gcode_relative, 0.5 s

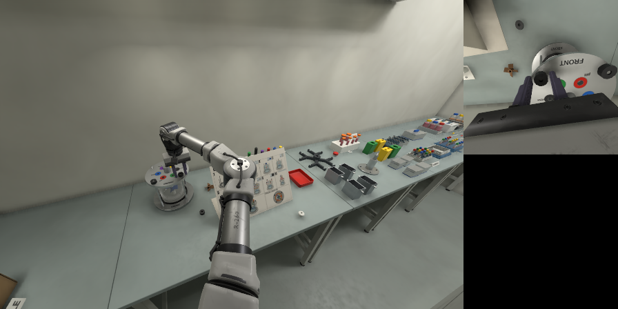R 876 7 204, 0 0 -100, -15 99 0, 35. Base. Camera 253 -30 700, 78 -28 -56, -34 -94 0

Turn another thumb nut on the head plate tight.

G91 G1 X0.1 Y0.3 Z0.0 A0.0 B0.0 C2.3 S20.7
